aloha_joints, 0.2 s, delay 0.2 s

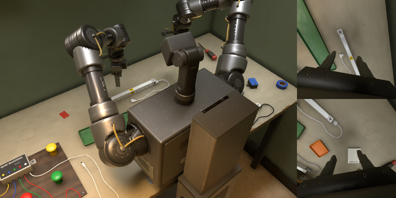R joints -36 138 37 119 -62 27 107, 450 -357 920, 0 0 -100, 76 -65 0, 64. L joints 126 -9 -125 85 -51 39 -122, 518 -26 898, 0 0 -100, 77 -63 0, 64. Torso joints 572. Base. Camera -404 497 1801, 56 -43 -70, -61 -79 0
[2.201, -0.162, -2.175, 1.490, -0.897, 0.673, -2.135, 0.58, -0.631, 2.413, 0.651, 2.081, -1.079, 0.470, 1.866, 0.58, 0.572, 0.000, 0.000, 0.000]

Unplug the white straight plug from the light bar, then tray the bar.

[2.142, -0.231, -2.122, 1.396, -0.974, 0.662, -1.852, 0.46, -0.708, 2.459, 0.783, 2.109, -1.102, 0.456, 1.688, 0.46, 0.571, 0.000, 0.000, 0.000]
